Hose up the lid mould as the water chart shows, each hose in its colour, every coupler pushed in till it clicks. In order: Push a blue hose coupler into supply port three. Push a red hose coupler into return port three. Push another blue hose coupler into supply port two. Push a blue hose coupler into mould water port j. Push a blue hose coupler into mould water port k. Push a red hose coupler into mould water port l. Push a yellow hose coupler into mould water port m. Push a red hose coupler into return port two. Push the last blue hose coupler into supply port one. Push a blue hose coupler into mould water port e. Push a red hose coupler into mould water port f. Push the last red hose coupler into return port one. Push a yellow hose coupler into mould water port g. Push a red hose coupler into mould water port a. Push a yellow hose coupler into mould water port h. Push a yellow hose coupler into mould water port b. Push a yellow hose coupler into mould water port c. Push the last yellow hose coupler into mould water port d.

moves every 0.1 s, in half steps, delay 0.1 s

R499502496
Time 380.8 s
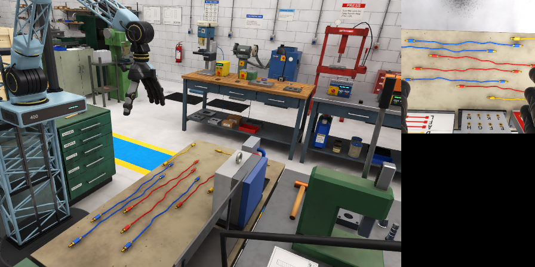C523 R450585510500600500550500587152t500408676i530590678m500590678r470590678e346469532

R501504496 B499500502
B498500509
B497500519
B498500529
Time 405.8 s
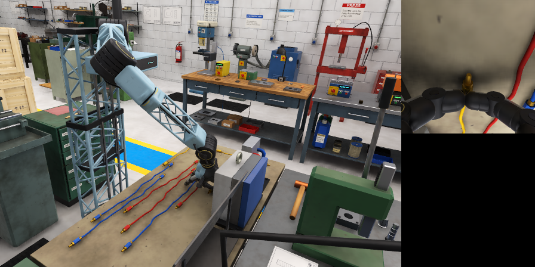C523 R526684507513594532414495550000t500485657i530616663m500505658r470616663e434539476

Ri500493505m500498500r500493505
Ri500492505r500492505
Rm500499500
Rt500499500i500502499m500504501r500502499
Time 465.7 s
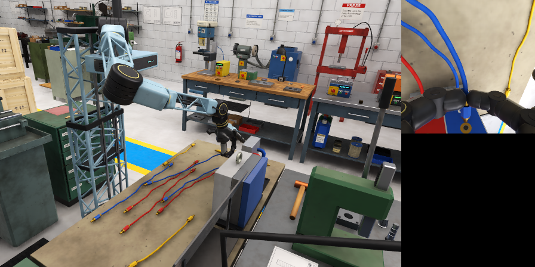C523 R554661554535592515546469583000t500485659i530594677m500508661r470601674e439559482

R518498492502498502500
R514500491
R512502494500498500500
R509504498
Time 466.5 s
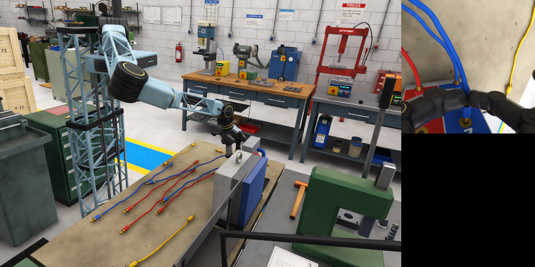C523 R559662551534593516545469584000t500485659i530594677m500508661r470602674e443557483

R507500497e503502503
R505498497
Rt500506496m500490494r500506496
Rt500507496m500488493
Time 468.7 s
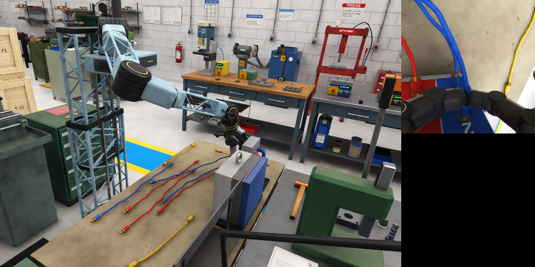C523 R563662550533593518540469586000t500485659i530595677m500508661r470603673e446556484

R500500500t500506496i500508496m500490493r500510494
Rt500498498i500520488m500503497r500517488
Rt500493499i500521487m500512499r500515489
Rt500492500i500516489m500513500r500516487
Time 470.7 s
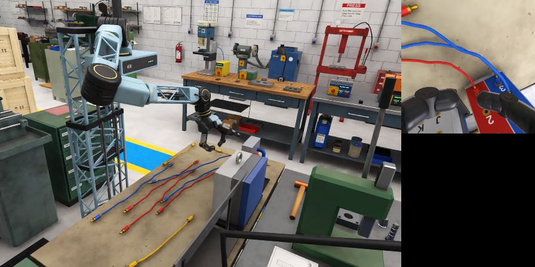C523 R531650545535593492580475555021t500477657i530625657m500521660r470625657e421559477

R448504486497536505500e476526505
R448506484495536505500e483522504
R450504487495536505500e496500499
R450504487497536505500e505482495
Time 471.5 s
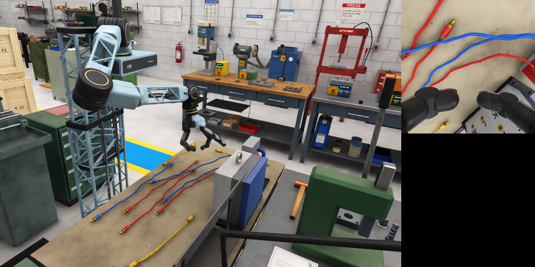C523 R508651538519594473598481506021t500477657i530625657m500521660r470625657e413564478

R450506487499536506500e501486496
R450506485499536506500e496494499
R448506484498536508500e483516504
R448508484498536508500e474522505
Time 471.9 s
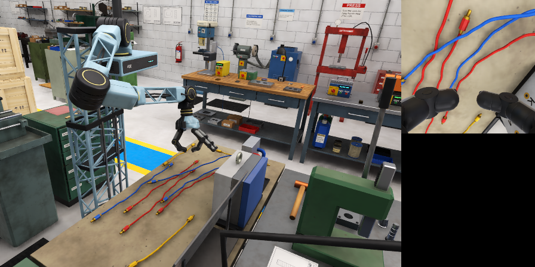C523 R497652535508594468597485479021t500477657i530625657m500521660r470625657e410564478

R448508486501536506500e487490495
R446508484501536506500e487480493
R445510482500534508500
R442512483500536508500e472494496
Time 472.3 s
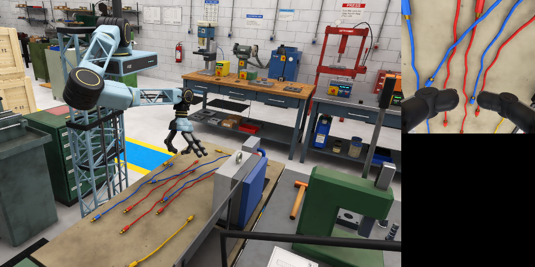C523 R484654532495594467588488454021t500477657i530625657m500521660r470625657e405564477

R440516485501536506500e475480492
R440520483501536506500
R445534482503534507500
R451548483503534505500
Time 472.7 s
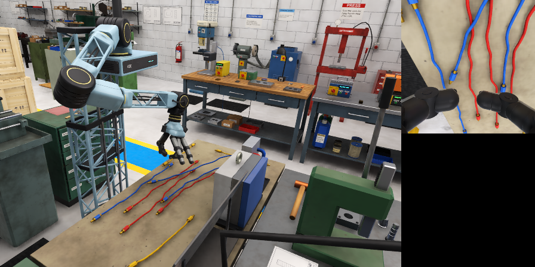C523 R471658528483594471573492432021t500477657i530625657m500521660r470625657e398562477

R468556489501526504500e466538515
R487556495501516504500e496524507
R496536499502508502500e510504500
Re507494497
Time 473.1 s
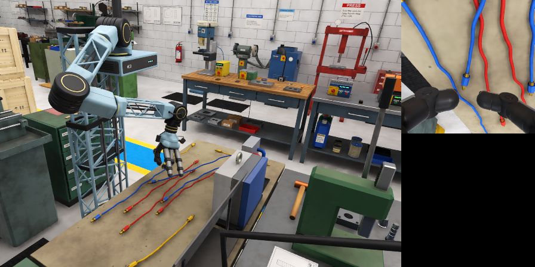C523 R465669526476594475560495420021t500477657i530625657m500521660r470625657e391569479

hold
hold
R481520485500506500500
R463540471500510500500
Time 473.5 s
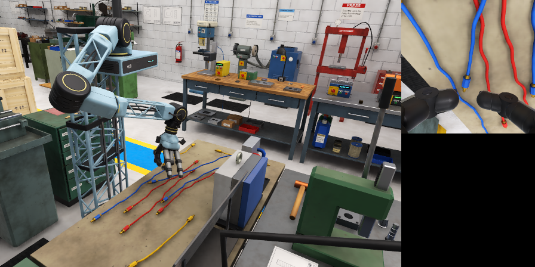C523 R464670526475594476559495420021t500477657i530625657m500521660r470625657e392568479

R462552469500510500500e455514510
R472554477500508498500e467518511
R486548491500506498500e500500500
R494538499e527482490
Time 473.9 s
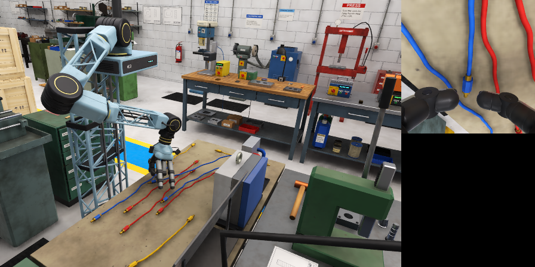C523 R457682520474594478553495416021t500477657i530625657m500521660r470625657e384570481

R497520505500502500500
R495506511
R503500515500502500500
R515502514
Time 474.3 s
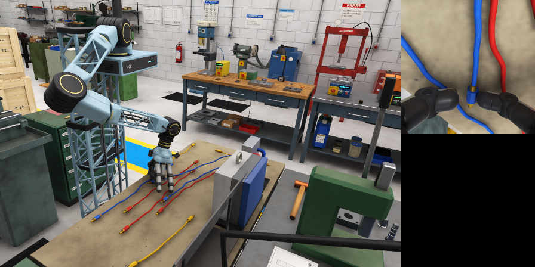C523 R456685522473594478552495415021t500477657i530625657m500521660r470625657e388569480

R516506510e525502499
R509508504e526490494
R503508503e526484492
R503508503e524484493
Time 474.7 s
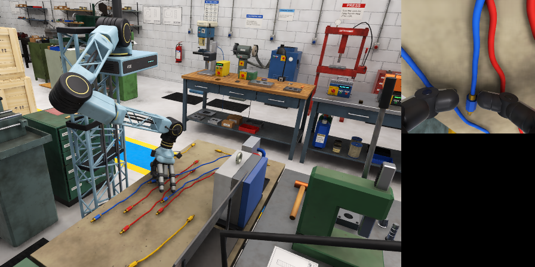C523 R459687523473594478552495415021t500477657i530625656m500521660r470625657e393569479

Rt500501501e515490497
hold
hold
Rt500500501i500498502
hold
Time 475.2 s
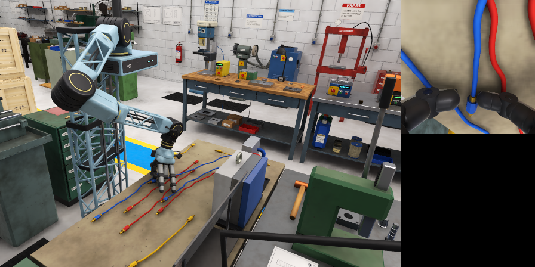C523 R459687523473594478552495415020t500477658i530626655m500521660r470625657e396566478

R507504504
R511502507t500502500m500498500
R509502506t500505500i500499501m500495500
hold
Rt500504500m500495500
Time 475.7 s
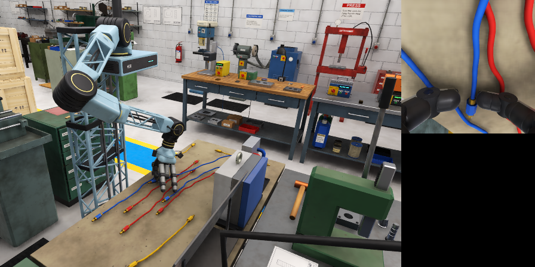C523 R461687524473594478552495415017t500479658i530625656m500519660r470625657e397567478

Rt500503500m500495500
Rt500503500m500495500
Rt500503500m500495500
Rt500504500m500495500
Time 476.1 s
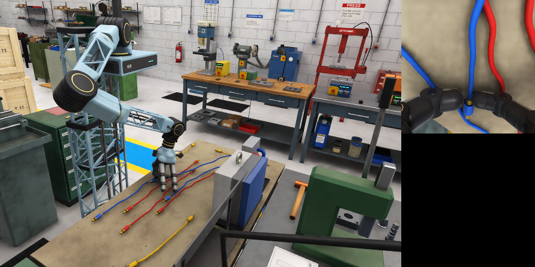C523 R461687524473594478552495415008t500482658i530626656m500513660r470625657e397567478

Rt500504500m500495500
Rt500504500m500495500
Rt500500499m500499500
Rt500504498i500496503m500493496r500497502
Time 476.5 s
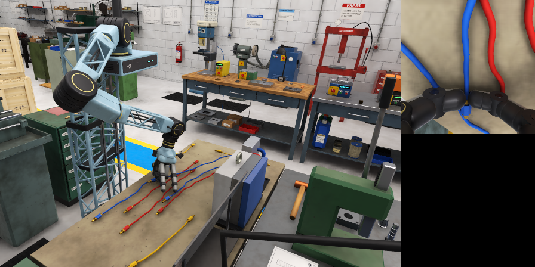C523 R461687524473594478552495415001t500485658i530626656m500509661r470625657e397567478

Rt500507496i500493506m500488493r500493506
Rt500510495m500485490r500493506
Ri500493506r500492506
R498498500i500493506r500492506
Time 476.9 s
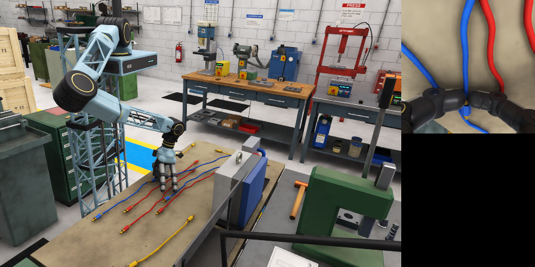C523 R461687524474594478552494415001t500485658i530624657m500509661r470620661e397567478

R498480500500498500500i500493506r500492506
R498456500500494500500i500492506m500484490r500492505e496472489
R500436500500482500500i500492506r500492505e502454484
R502426500498470498500i500492506r500492505e506438481
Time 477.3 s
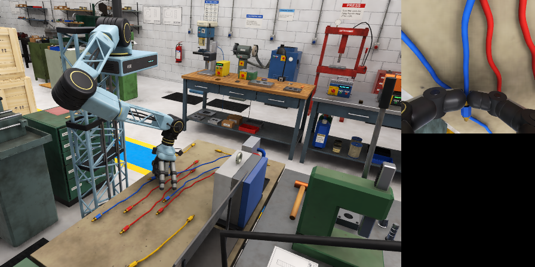C523 R461682524475594477553494416000t500486658i530617663m500508660r470610668e397564477

R506428501497464497500i500492505r500492505e509432479
R508434502497464497500i500492505r500492504
R516442500499464496500i500492505
R525450497499464496500i500492505
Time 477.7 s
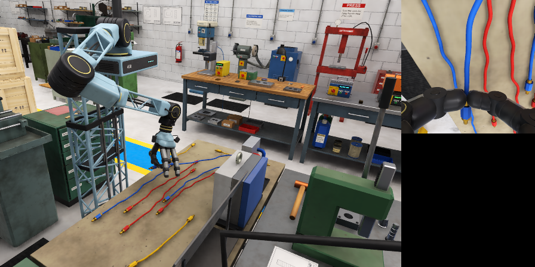C523 R462667524484594470573491432000t500486658i530608670m500508661r470601674e399549473

R533458497499464496500i500492505r500496501e522448493
R540468497499462496500e524454495
R544476495499462496500e522458495
R546482496499464494500i500499500
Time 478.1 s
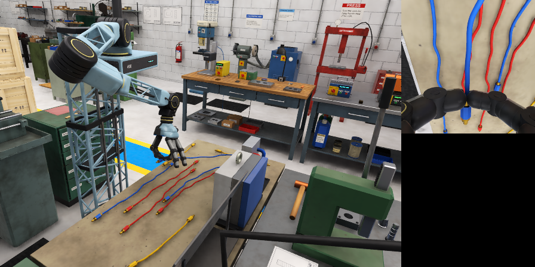C523 R469657523496594466588488455000t500486658i530599675m500508661r470595676e404537471

R546486496499464494500
R546488496501462494500
R548492496501462494500i500498500
R546496494501464494500e508472500
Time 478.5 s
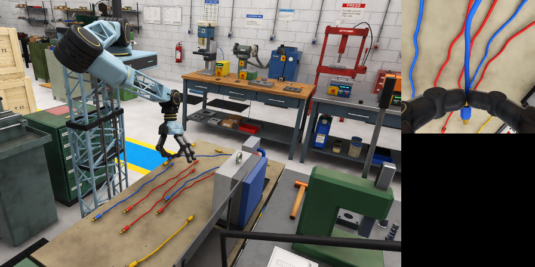C523 R480654522509594467597485482000t500486658i530598675m500508661r470594676e409528471

R546498494501464494500i500497501e507474497
R546496496503464495500e506468499
R548498496503462495500
R548500494503462495500
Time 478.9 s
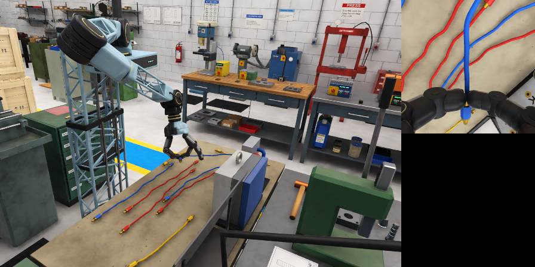C523 R491654521520594472598482509000t500486658i530595676m500508661r470594676e412522471

R546504494503464495500
R546504494503464495500
R546504494505464495500
R549506492505462495500
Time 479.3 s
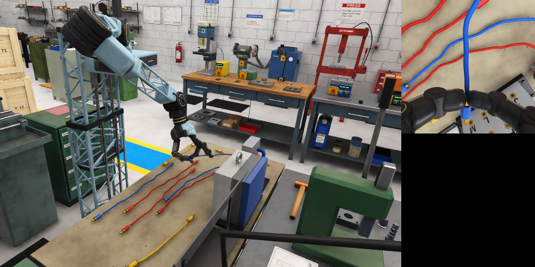C523 R502654520530594481591478536000t500486658i530594676m500508661r470594676e417515472

R549510490505462495500
R549514490505464497500
R550520489505464497500
R548528488507464497500
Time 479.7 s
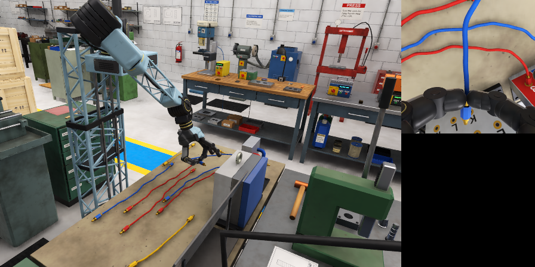C523 R513656518536593494577475559000t500486658i530594676m500508661r470594676e425508474

R544536485507464497500
R542544485505464497500
R538554484504466499500
R535560483504472499500
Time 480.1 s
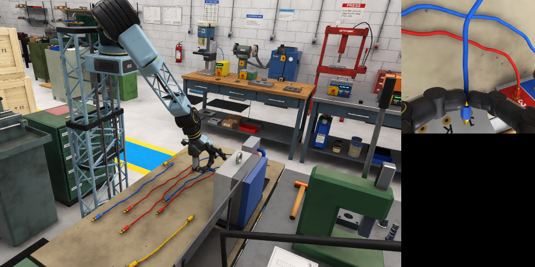C523 R523664516537593508557471577000t500486658i530594676m500508661r470594676e441505478

R530554484502484498500
R520542486500494500500
R510522492
R504506499
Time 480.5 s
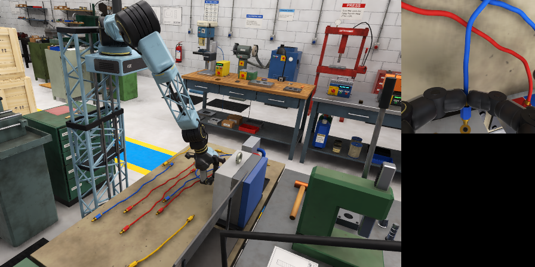C523 R529676512536592515545469583000t500486658i530594676m500508661r470594676e455509483

Rt500508495m500487492
Rt500506497i500499500m500491495r500499501
Rt500505498m500492496r500500501
R507500497502500502500
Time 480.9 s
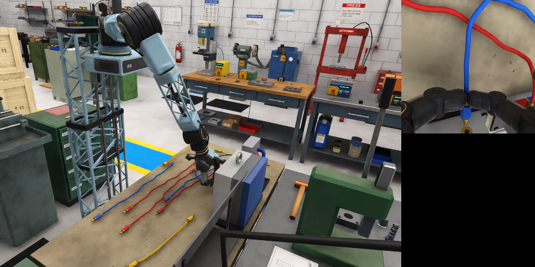C523 R530677512536592514546469584000t500486658i530594676m500508661r470594676e455510484

R513498495501500504500i500501500
R516496493501498504500t500505497m500491495
R516494491501498504500m500492495
R514494491503500505500
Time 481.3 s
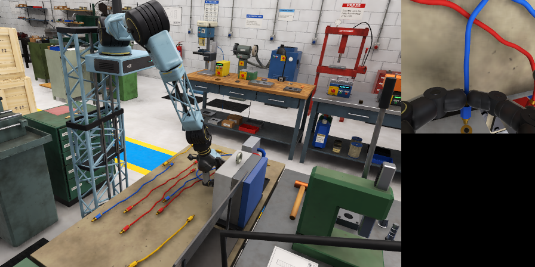C523 R532676511534593516546469583000t500486659i530594676m500508661r470594677e462507488

R516496493503500505500
R513500495
R509502496
R507504497
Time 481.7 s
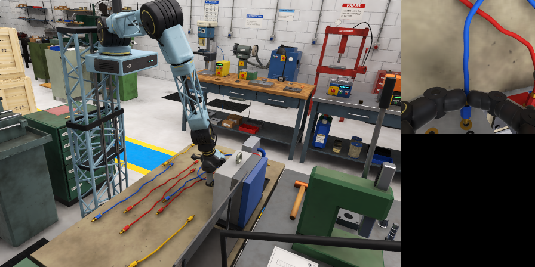C523 R536676510532593517546469583000t500486659i530595676m500508661r470594677e472503495

R507504497
R507506497
R507504497
R507500497
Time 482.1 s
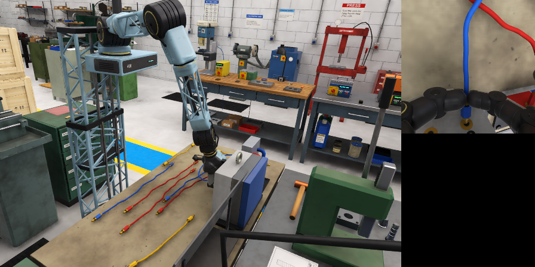C523 R537677509531593517546469583000t500486659i530595676m500508661r470594677e474504496

R507496495
Rt500506496m500490494
Rt500507496m500489493r500500499
Rt500508495m500487492
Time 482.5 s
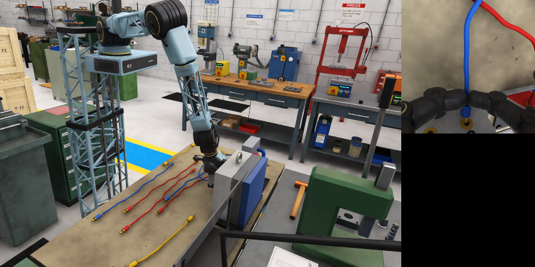C523 R538677509531593517546469583000t500486658i530595676m500508661r470594677e475504497

Rm500486491
Rt500509494m500485490r500501500
Rt500510494m500484490
R507498495498498500500
R508496493
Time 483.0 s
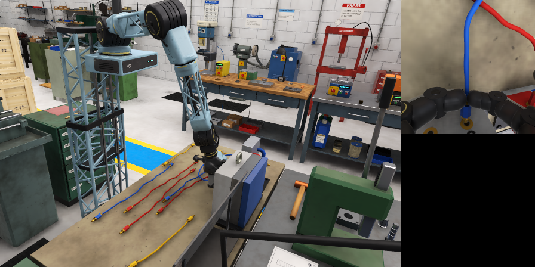C523 R538677509531593517546469583000t500486658i530595676m500509661r470595676e475504497

R510494494500498500500
R512494492500496500500
hold
R510496492
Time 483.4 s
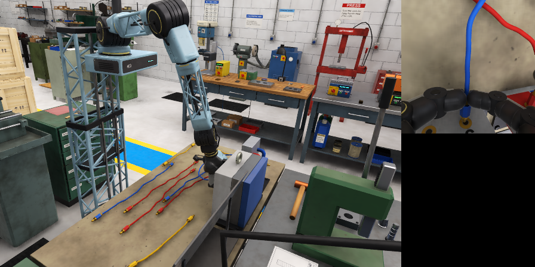C523 R538676509531593518544469584000t500486659i530595676m500509661r470595676e477503498

hold
hold
hold
hold
hold
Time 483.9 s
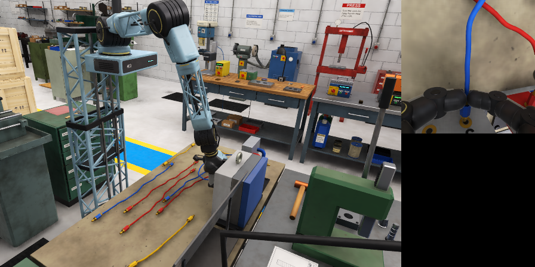C523 R538676509531594518544469584000t500486659i530595676m500509661r470595676e477503498

R505498497
R498498502
R491498504
R486498507t500509495m500486491
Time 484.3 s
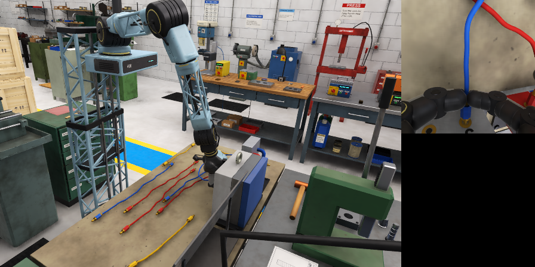C523 R537676509531593518544469584000t500486658i530595676m500508661r470595676e476503498

R483500511t500506496i500499500m500490494r500499500
R483500511t500505497m500492495
R482504506500502500500
R480506506i500501500
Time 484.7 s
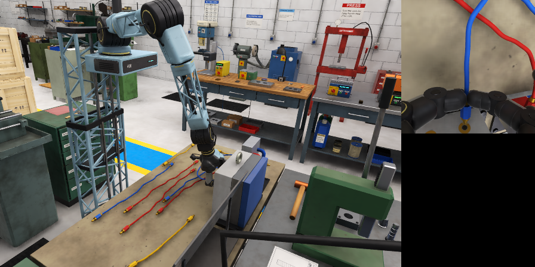C523 R534676511531594517544470584000t500486659i530593676m500508661r470594676e472503495

R480506508502502498500r500501500
R483506504500504498500
R494504501500502500500
R502500498
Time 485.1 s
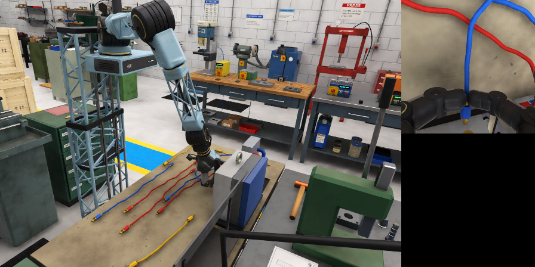C523 R530678512532593517546469583000t500486659i530595676m500508661r470595676e465506490

R506500499m500491495
hold
hold
hold
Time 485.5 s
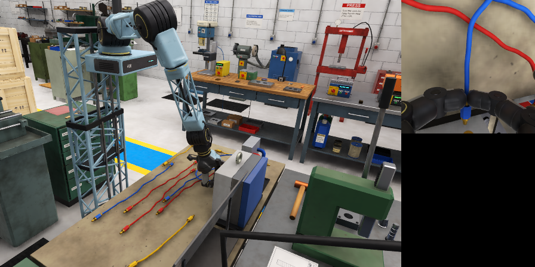C523 R531678512531593517546469583000t500486659i530595676m500508661r470595676e467506491

hold
R507496497
R513494495
R518494494500498500500
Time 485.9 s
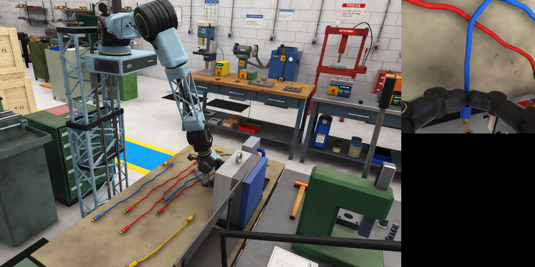C523 R532677511531593517546469583000t500486659i530595676m500508661r470595676e467505491

R518494494
R516494493
R513494495
R511498496
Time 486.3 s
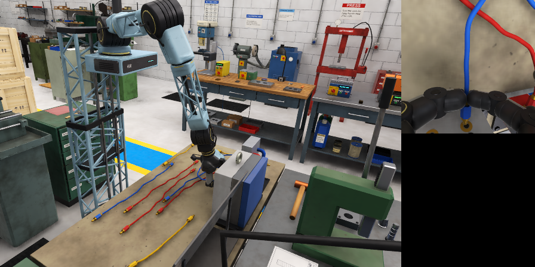C523 R535676510531593518545469584000t500486659i530595676m500508661r470595676e472503495

R509502496
R509504498
R506506499
R507504497
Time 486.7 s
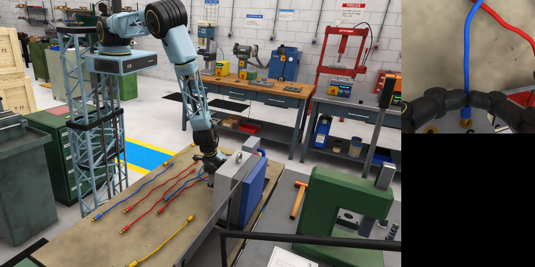C523 R538676509531593518545469584000t500486659i530595676m500508661r470595676e475503497

R507504495
R505502495
R505498495t500506496m500490494
Rt500507496m500489493
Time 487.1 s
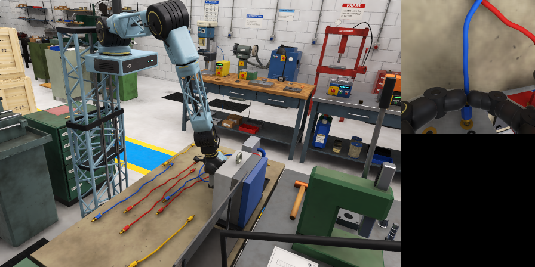C523 R538677509531593518545469584000t500486659i530595676m500508661r470595676e477504498

Rt500508495m500487492
R504500499t500509495m500486491
Rm500485490
R504498499t500510494m500484490
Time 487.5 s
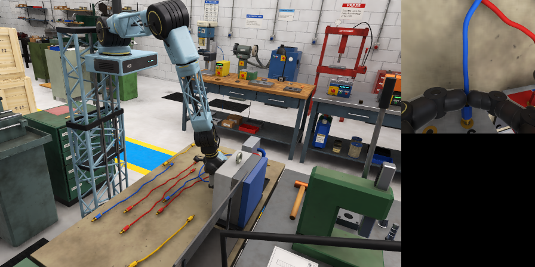C523 R539677508531593518545469584000t500486658i530595676m500508661r470595676e477504498

R507496497500498500500
R510494494500496500500
R514494493500494500500
R513496495500494500500
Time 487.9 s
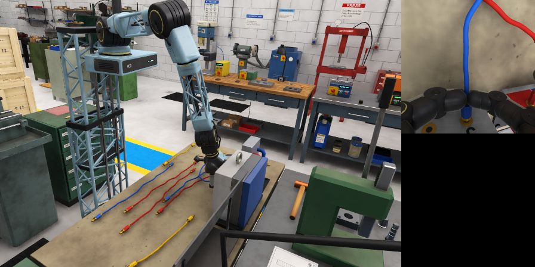C523 R539676508531593518543469585000t500486658i530595676m500508661r470595676e478503499

R514496491e510496510
R517496489498498500500e512500511
R519496490498498500500e515498514
R523496489e515498514
